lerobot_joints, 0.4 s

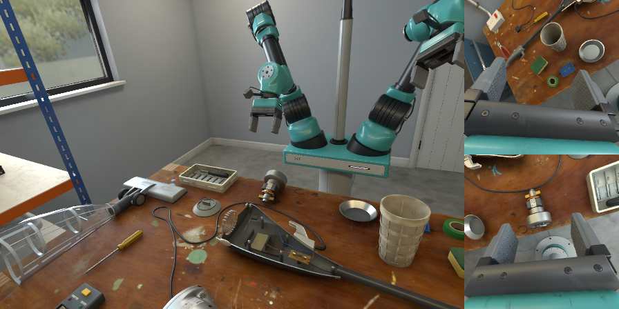R joints -20 12 133 -75 28 -91, 539 -156 236, 53 -1 -85, -13 -99 -7, 79. L joints -12 -6 123 -45 23 166, 524 298 409, 75 -11 -66, -55 -64 -53, 94. Camera 1312 215 540, -76 -50 -41, -51 85 -11
{"right_j1.pos": -20.0, "right_j2.pos": 12.5, "right_j3.pos": 133.1, "right_j4.pos": -74.8, "right_j5.pos": 28.5, "right_j6.pos": -91.0, "right_grip.pos": 84, "left_j1.pos": -11.9, "left_j2.pos": -6.4, "left_j3.pos": 122.5, "left_j4.pos": -45.2, "left_j5.pos": 22.9, "left_j6.pos": 166.1, "left_grip.pos": 100}

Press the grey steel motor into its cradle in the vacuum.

{"right_j1.pos": -20.0, "right_j2.pos": 25.3, "right_j3.pos": 127.6, "right_j4.pos": -69.7, "right_j5.pos": 27.2, "right_j6.pos": -99.7, "right_grip.pos": 80, "left_j1.pos": -11.9, "left_j2.pos": -6.4, "left_j3.pos": 122.5, "left_j4.pos": -45.0, "left_j5.pos": 22.9, "left_j6.pos": 165.9, "left_grip.pos": 100}
